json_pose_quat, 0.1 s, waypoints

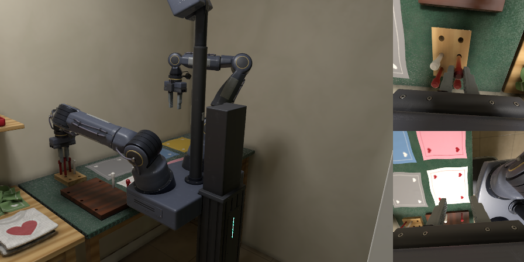R 263 -186 403, 0 0 -100, -100 0 0, 45. L 655 200 121, 0 -1 -100, 0 100 -1, 17. Base. Camera -712 883 680, 59 -76 -27, -78 -62 4
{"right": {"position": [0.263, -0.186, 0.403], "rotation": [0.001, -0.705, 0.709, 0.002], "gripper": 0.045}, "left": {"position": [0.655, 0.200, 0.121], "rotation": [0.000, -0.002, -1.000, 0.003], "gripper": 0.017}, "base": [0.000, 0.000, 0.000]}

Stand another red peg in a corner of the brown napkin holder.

{"right": {"rotation": [0.001, -0.703, 0.711, 0.001]}, "left": {"position": [0.631, 0.206, 0.154], "rotation": [0.000, 0.000, -1.000, 0.000], "gripper": 0.000}}
